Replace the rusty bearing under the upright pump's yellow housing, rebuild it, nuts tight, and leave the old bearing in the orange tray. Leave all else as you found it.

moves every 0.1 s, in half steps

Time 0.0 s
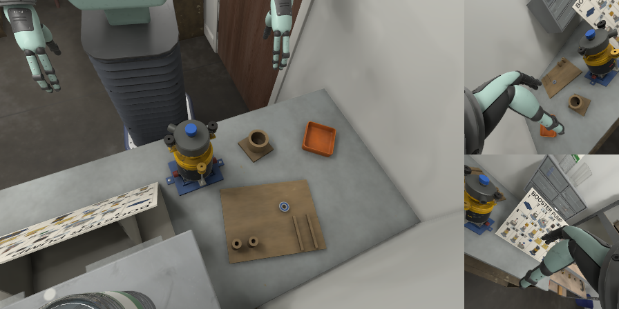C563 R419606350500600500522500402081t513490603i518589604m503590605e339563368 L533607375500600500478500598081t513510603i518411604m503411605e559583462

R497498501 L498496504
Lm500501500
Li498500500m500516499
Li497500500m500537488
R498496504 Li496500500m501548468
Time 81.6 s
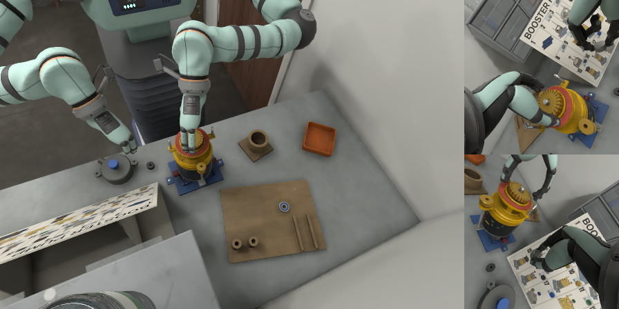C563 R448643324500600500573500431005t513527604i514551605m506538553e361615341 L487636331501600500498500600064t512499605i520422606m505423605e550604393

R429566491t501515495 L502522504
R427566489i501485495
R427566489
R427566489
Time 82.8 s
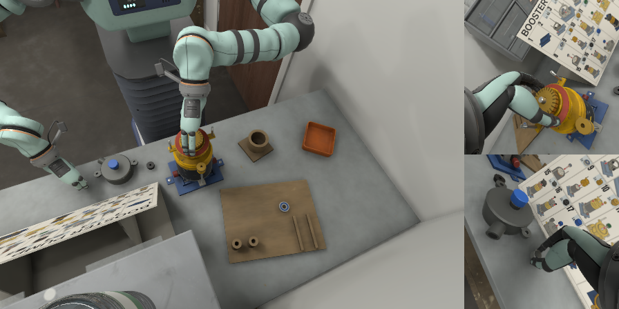C563 R408686317500600500573500431005t513527604i513551606m506538553e332620372 L487638331500600500498500600064t512499605i520422606m505423605e550607394

R502512504
hold
hold
hold
Rt500507498i501492498 Lt500496500i500504500m500506500
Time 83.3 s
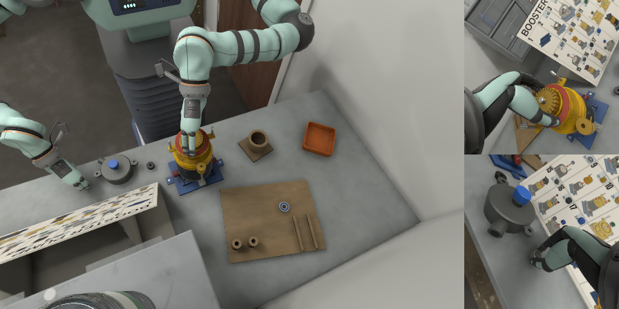C563 R408687317500600500573500431005t513527604i513551606m506538553e332622373 L487638331500600500498500600064t512499605i520422606m505423605e549607394

Rt500499500i500499500 L503496502t500490500i500510500m500511500
Ri500501500 Lt500490500i500511500m500512500
Rt500499500i500502500 Lt500490500i500509500m500505500
Rt500499500i500503500 Lt500502500i500499500m500501500
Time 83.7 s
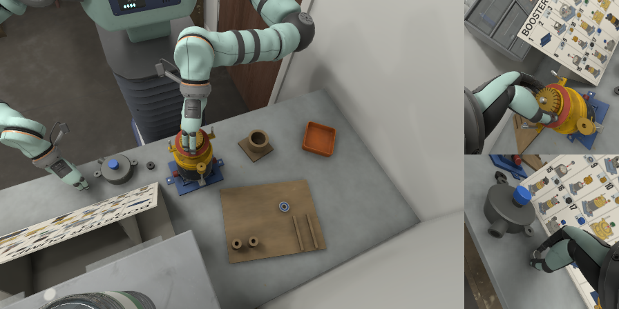C563 R408687317500600500573500431009t513524605i513552606m506538553e332622373 L487638331500600500498500600049t512493605i520431606m505431606e550607394

R502494501t500498500i499504500 Lt501489499i499504499m500506498
R503474502t500493500i499509500m500499504 Lt502476496i499510498m500512497
R509452505500502500500t500494500i500507500m500499503 Lt502467493i499516498m499516496
R533438513500506500500t500497500i500504500m500499507
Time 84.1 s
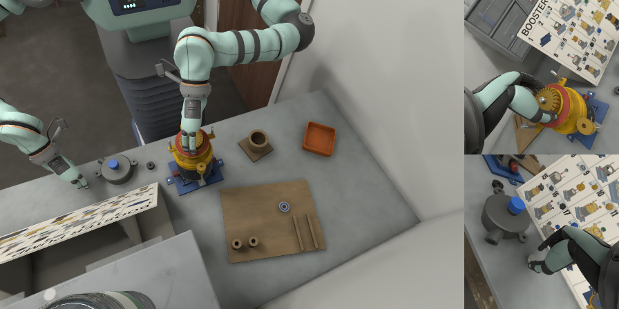C563 R410680317500600500572500430017t513519605i512560606m506537556e332619372 L487638331500600500498500600046t513490605i520432605m505431605e550607394

R559430522500512500500m500499506 Lt502467491i498518497m500519495
R576428529500514500500i500499500m500500505 Lm500519495
R584430529500514500500
R585430530500514500500m500500502 L502492504t502468492i498517497
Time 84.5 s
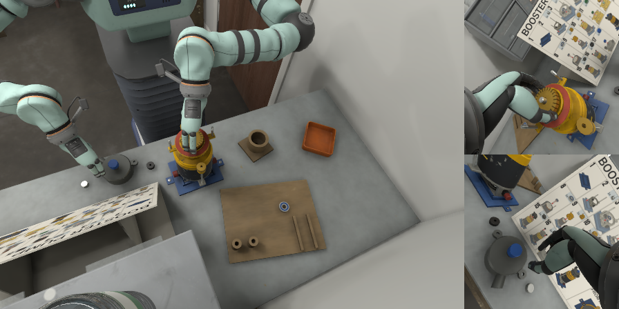C563 R426665323500600500564500423017t513519605i512560606m506537561e338622364 L487638331500600500498500600046t513490605i520432605m505432605e550607394

R584430532500514500500 L502488504t502470493i499515498m500517496
R582430531500514500500 L500486503t501474495i499513498m500515497
R581434529500512500500 L500482503t500477496i499511498m500513497
R566444526500510500500 L500480503t500481497i499510499m500512498
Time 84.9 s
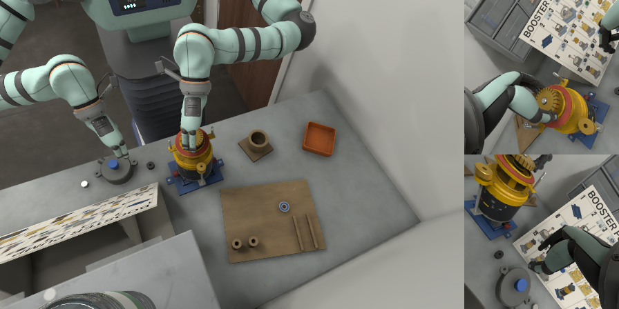C563 R444651329500600500556500417016t513519605i512560606m506536562e356625349 L487636331500600500498500600046t513491605i520432605m505432606e550606393

R548458519500508500500 L500478503t500483498i499509499m500511498
R526476512 L499470504t500483498i499508499m500510498
R506490505500502500500 L499466504t501480497i499509499m500512497
L499478504t501473495i498512498m500514496
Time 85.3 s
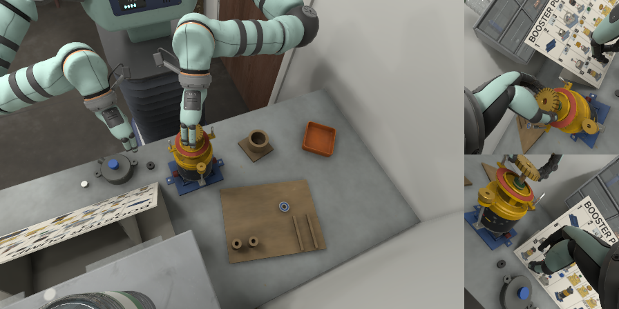C563 R449647331500600500553500416016t513519605i512560606m506536562e365623343 L487631331500600500498500600047t512492605i521433605m505432606e550602393

Lt502468492i498515497m500517495
L502496501t502467492
hold
Lt503468492
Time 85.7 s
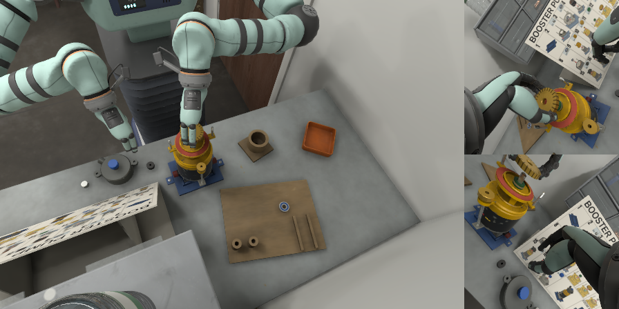C563 R449647331500600500554500416016t513519605i512560606m506536562e365623343 L488630331500600500498500600046t512491605i520433605m506432605e550602393

Lt503470493i498514498
R502496504 Lt502473494i499512498m499515496
Lt502475496i499511499m500514497
Lt501478496i499510499m500512497
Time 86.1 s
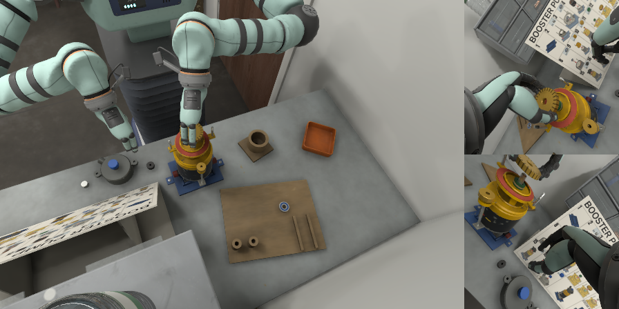C563 R449647331500600500554500416016t513519605i512560606m506536562e365623343 L487630331500600500498500600046t512491605i521433605m505432606e550602393

Lt501479497i499509499
Lt501481497m500511497
hold
Rt500499500i500501500 Lt502479497
Rt500493501i501509501m499501510
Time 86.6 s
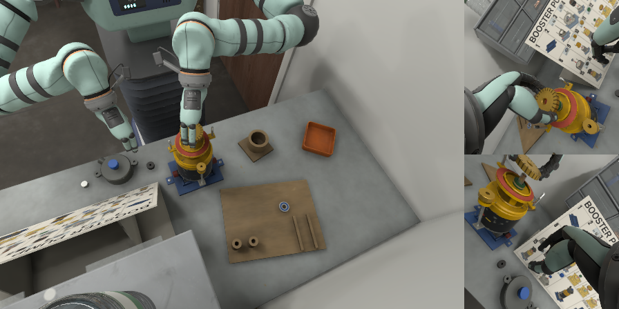C563 R449647331500600500554500416016t513519605i512560606m506536562e365623343 L487631331500600500498500600047t512492604i521433605m506432605e550602393

Rt500483501i503518501m498512528
Rt500475500i505524500m497531540
Rt500476498i505518499m500546533
Ri505513497m501540516
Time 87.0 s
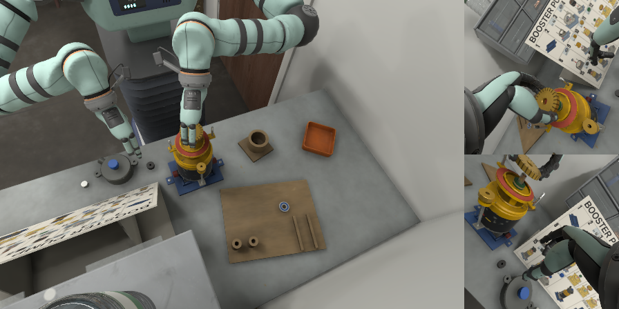C563 R449647331500600500554500416062t513497605i517583606m503561602e365623343 L487631331500600500498500600047t513492604i521433605m506432605e550602393

Rm502528503
Rm502514500
Rm501507500
Lt501477497i498510499m499512497
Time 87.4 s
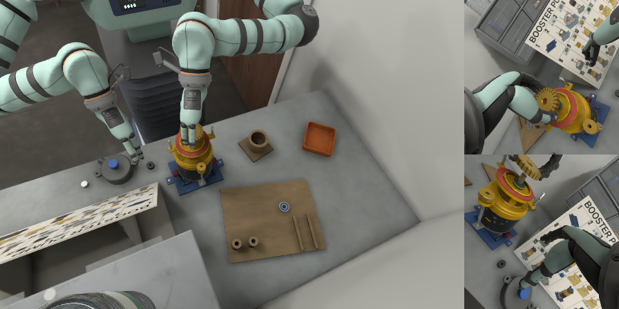C563 R449647331500600500554500416081t513489603i519586605m505589605e365623343 L487631331500600500498500600047t513492604i521433605m506432605e550602393

Lt502470494i498514498m499516496
Rt500508501i500498500m500496500 L502492507t502473495i498513498m500514496
Rt500514501i500492500m500490500 L508476516t501476496i499511499m500513497
Rt500516501i501491500m500488500 L518466532t501479497i499510499m500512497
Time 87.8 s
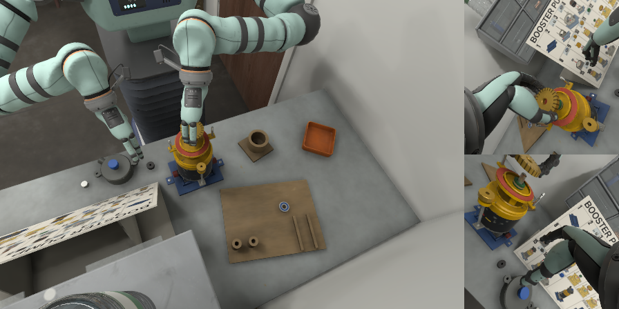C563 R449647331500600500554500416076t513496604i519582606m505586605e365623343 L488629332500600500498500600046t513491605i520433605m505432605e551600393

Rt500513500m500488500 L534474557t501480497i499509499m500511497
Rt500513500i500493499m500488500 L545488575t501481498
Rt500514500i500491499m500488500 L549500578i499508499m500510498
Rt500507500i500490500m500488500 L543512571t501482498
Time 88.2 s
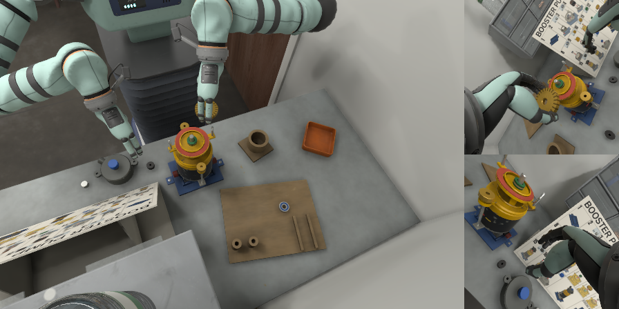C563 R449647331500600500554500416046t513512604i520572605m505571605e365623343 L497626346500600499498501600047t513492605i520433605m505432605e562597404

R500498503t500505500i500489500m500489500 L538528562
Rt500503500i500495500m500495500 L531546554t501482498i499507499e533542556
Ri500494500m500496500 L526566545
R500490503t500499500i500499500m500499500 L522580537t501483498m500509498
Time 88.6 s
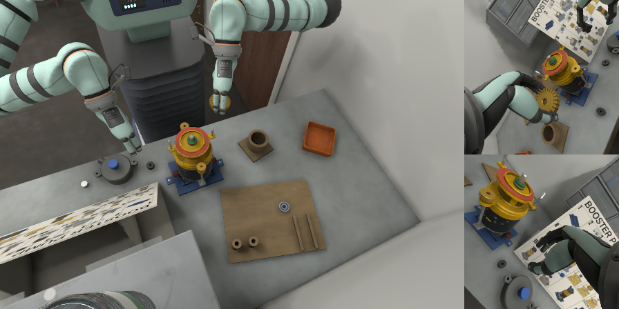C563 R449647331500600500554500416032t513517604i520562605m505561605e365624343 L504637358500600500498500600047t513492605i520433605m505432605e569605416

R504468501t500504499i500496499m500496499 L517588531
R512446501t500501500i500498500m500499500 L513592523
R528438504t500505499i500497499m500498499 L508596516
R543436503t500499500i500501500m500501500 L505598514
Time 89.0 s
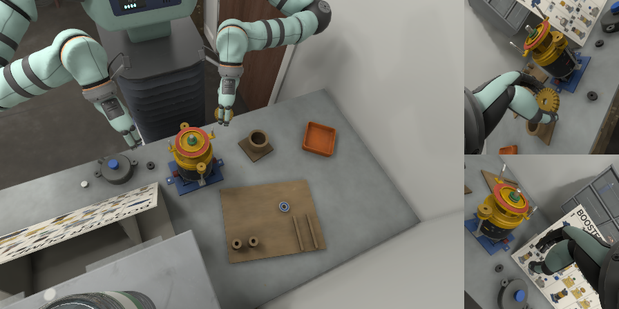C563 R452638331500600500554500416027t513519604i520559605m505559605e370616338 L507658363500600500498500600047t513492605i520433605m505432605e570620427

R562440502t500500501i500501500e578462464 L505596509
R576446503t500499501e592466470 L504594505
R586454503e597468476 L501586506
R588466504e594476486 L499570504
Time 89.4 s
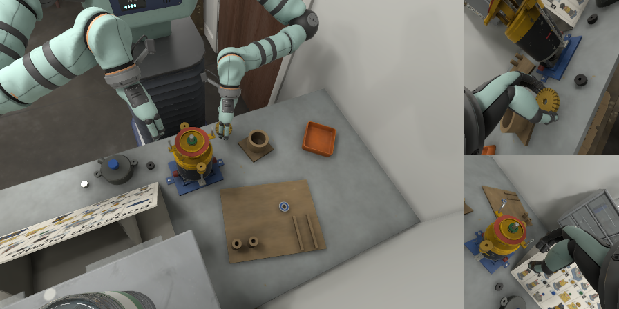C563 R469626331499600500553500415028t513519605i520560605m505560605e389607331 L508679364500600500498500600047t513492605i520433605m505432605e566632434

R580482504e584492496 L499548502
R569498502 L499526502
R552518502 L499510502
R536534502
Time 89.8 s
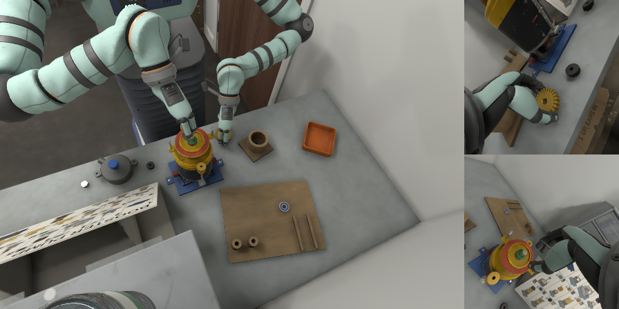C563 R485626332499600500553500415028t513519605i520560605m505560605e405607331 L508687364500600500498500600047t513492605i520433605m505432605e565635436

R519548502
R507552500
R500548503
R496536502
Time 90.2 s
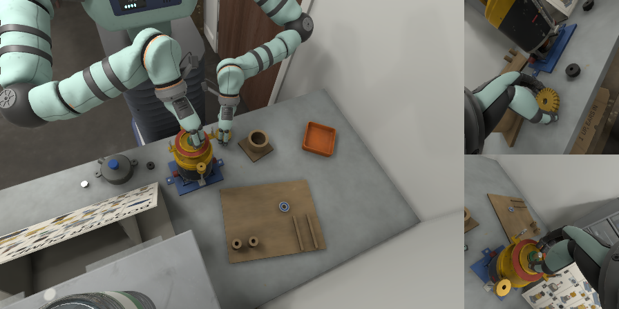C563 R488637332500600500553500415028t513519605i520560605m505560605e406615333 L508687364500600500498500600047t513492605i520433605m505432605e565635436

R496516502
R499502502
hold
Rt500499499 Lt500483498
hold
Rt500501500 Lt500485498i499506499m500508498
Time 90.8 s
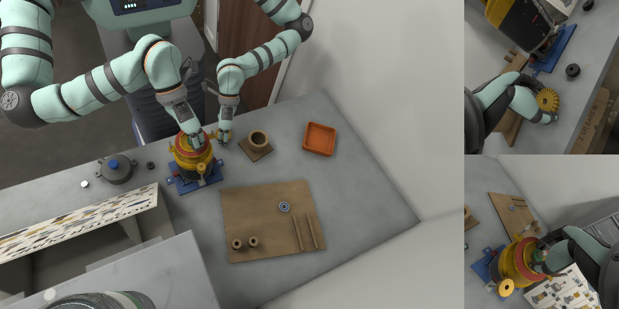C563 R488640331500600500554500416027t512520604i520560605m505560605e405617334 L508687364500600500498500600047t513492605i520433605m505432605e565635436

R497502500t500504500i500494500m500496500 Lt500493500i499503500m500504500
R496502499t500507500i500491500 Lt501500500i500499500m500499500
Rt500504500i500496500m500496500 Lt500501500
R497504498t500504500i500498500m500501500 Lt500501500i500498500m500498500
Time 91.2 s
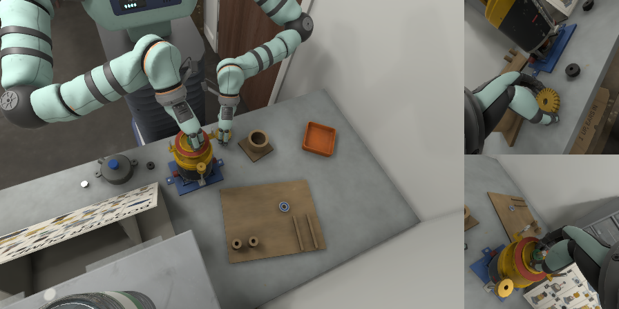C563 R488639331500600500554500416021t512523604i520555605m505557605e405617334 L508687364500600500498500600050t513494605i520432605m505432605e565635436

Rt501506499i499496499m500497499e499512504 Lt500502500i500498500m500497500
Rt502519494i498490497m499491497 Lt500503500i500496500m500495500
Rt503529487i498484494m499485494 L498482499500504500500t500506500i500492500m500490500
Rt504530486i498484494 L498462499500506500500t500504500
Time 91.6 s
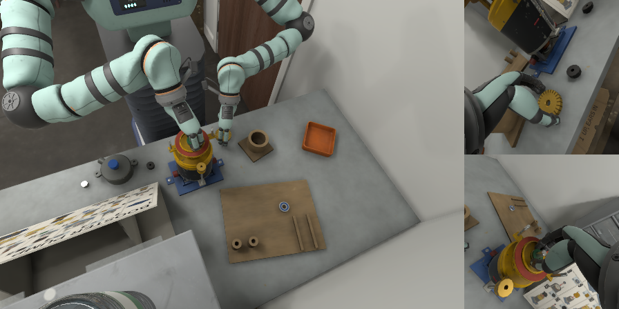C563 R487640331500600500554500416016t513525604i521553605m505555604e405618334 L508685364500600500500500600061t513498605i520426605m505425605e565634436

Rt504530486i497484494m500486494 L503450492500514503500i500495500m500495500
L509448482501526506500m500499500
L511448476501534506500
L515448471501536506500m500501500
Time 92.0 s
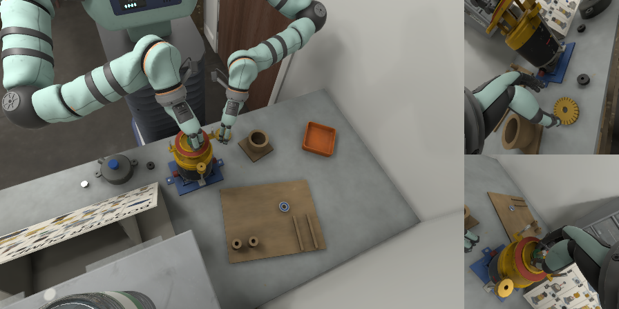C563 R488640331500600500554500416016t512525604i519554605m505555605e405618334 L510674360497600501521500598065t513500605i520423605m505422605e570624433

L517448468502536507500t500499500
L517446468502536507500
L517446468502536504500
L516448467502536504500
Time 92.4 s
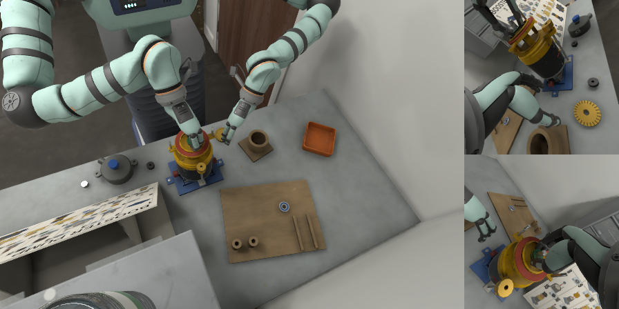C563 R488640331500600500554500416016t512526604i519554605m505555605e405618334 L515663353493600504547500588064t513499605i520423605m505422605e574610429

L516448467504536505500
L516450467504536505500
R497500500 L516450467504536505500
R497496500 L516450467505536504500
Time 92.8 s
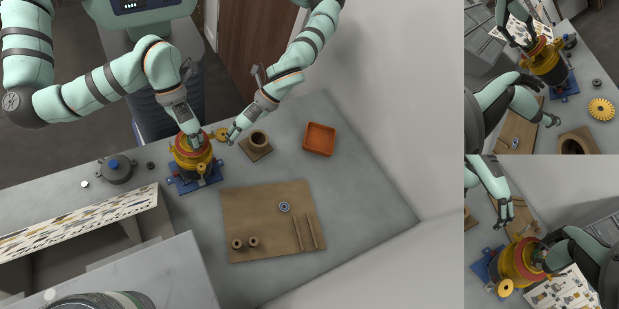C563 R488640331500600500554500416016t512525604i519554605m505555605e405618334 L519652345491599509569500573064t513499605i520423605m505422605e573604423

R496492499 L514450465503536502500
R496486499 L514454465503534502500
R497480500 L514464468503530502500
R496474502 L512472471503526502500
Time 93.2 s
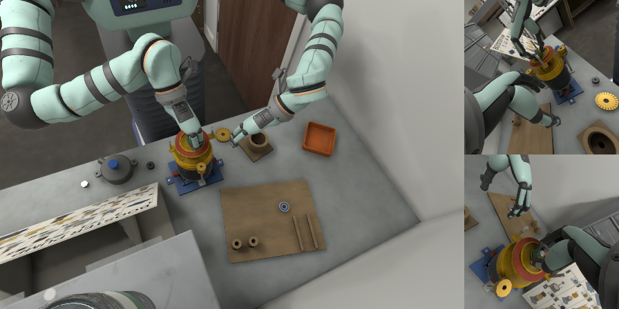C563 R487638331500600500554500416016t514525604i519554605m505555605e405617334 L523643338491599514585500553064t513499605i520423605m505422605e568601413

R496472502t502529486 L511488476503520502500
R497472500 L509506482502518501500
R497466500 L505518491503516500500
R499462502 L501522496503516500500
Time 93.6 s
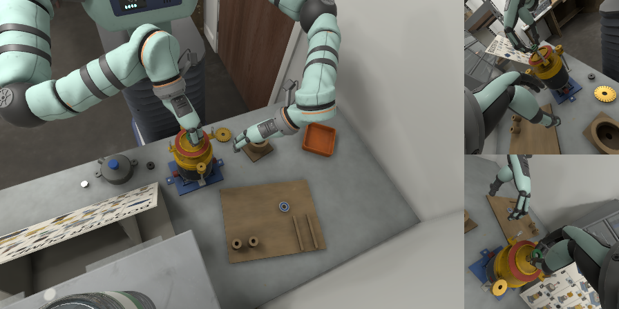C563 R487633331500600500554500416016t513526604i519554605m505555605e406613333 L525646334492598517591500541064t513499605i520423605m505422605e563602406

R498470503 L498516499501512498500
R496486502
hold
R499502502t501529487i499483494
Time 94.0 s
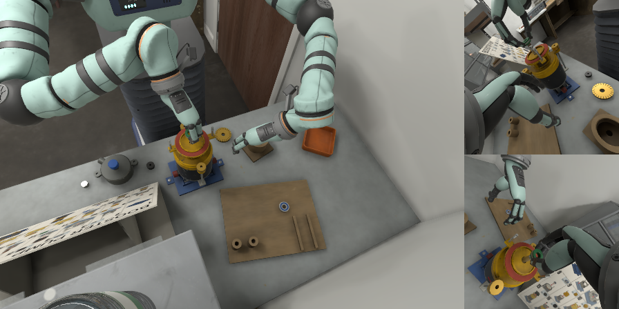C563 R487630331500600500553500416016t513526604i519554605m505555605e406610332 L525647334493598518593500537064t513499605i520423605m505422605e561604404

hold
Rt501528487i498484494 Li500501500m500501500
R492482501t503523491i497488496m499488495 Lt500494500i500506500m500507500
R482460501t504520493i497491497m499489495 Lt500488500i500511500m500512500
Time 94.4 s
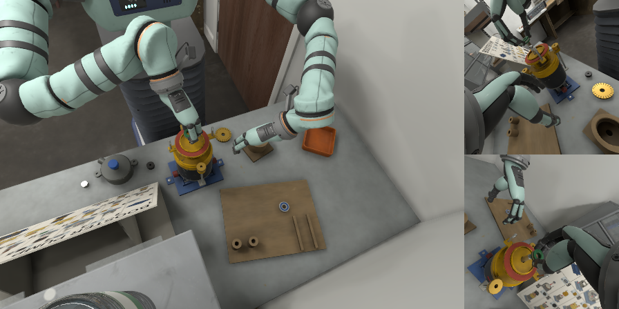C563 R486628331500600500554500416016t509526603i521553605m505556605e406610332 L525647334493598518593500537058t513497605i520426605m505426605e561604404

R456462494t505517494i498491497m499490496 Li500511500m500512500
R428478485t504516495i498492498e435500496 Lt500489500i500511500m500512500
R408500482t503515495m500492497e414520504 L482490494t500492500i500505500m500505500
R399522480i499492498e399532513 L462478484500502500500t500497500i500505500m500504500
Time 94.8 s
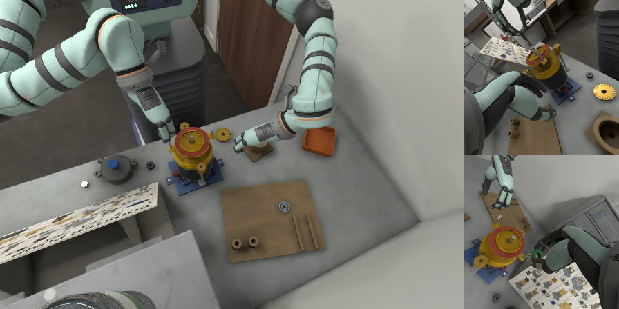C563 R470626327500600500554499416017t512525604i520554605m505555605e392608331 L523646332493598518593500537034t513484605i520437606m505438605e561603403

R397534479t502514496e395540525 L445464473t500497500
R399540480m500493497e394542537 L431456465500504500500m500502500
R399542480t502513496i498493497e393538547 L425454463t499500500m500501500
R401544482i498493498e396534556 L428458465498504499500t500499500
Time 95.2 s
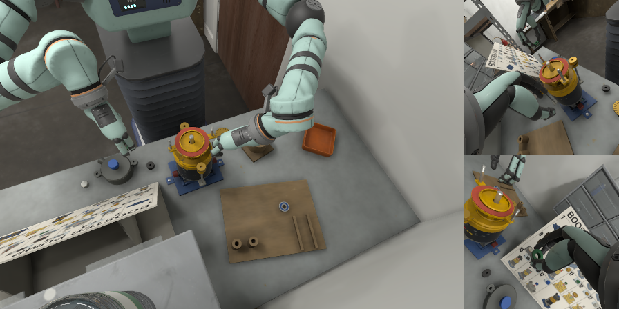C563 R448635322500600500554500416017t512524604i520553605m505555605e368616339 L508637324494598518594500535031t513483605i520440605m505440605e552599394

R403544481e401528563 L436470468
R405544482m500494498e408520570 L445482473499502502500
R407548484e414516575 L456500479499502502500
R408550482t501513496e425512578 L465514483
